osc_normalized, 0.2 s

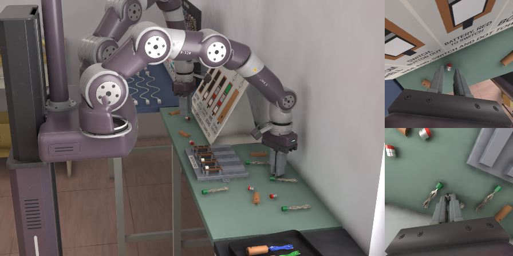R 557 -106 19, -1 0 -100, -52 85 0, 11. L 374 414 33, 4 0 -100, -57 -82 -2, 26. Base. Camera 34 -1517 722, 17 92 -36, 98 -18 0

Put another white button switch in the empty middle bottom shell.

[0.000, 0.000, 0.004, 0.006, 0.000, 0.000, 0.80, 0.000, 0.000, 0.000, 0.000, 0.000, 0.000, 0.46, 0.000, 0.000, 0.000]
